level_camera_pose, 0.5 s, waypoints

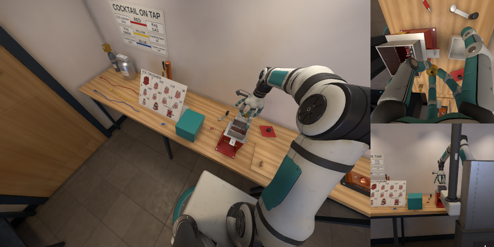R 372 596 461, -5 99 -10, 100 5 5, 19, tips 0 -17 146, 89 -29 145, 10 14 146, -11 15 147, -96 -31 142. Base. Camera 840, 0 83 55, 100 0 0
R593649365495599490600505505019t500500500i500500500m500500500r500500500l500500500 B500500500

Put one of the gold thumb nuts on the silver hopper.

R591658366495599491600505504004t500526482m486481485r514479484
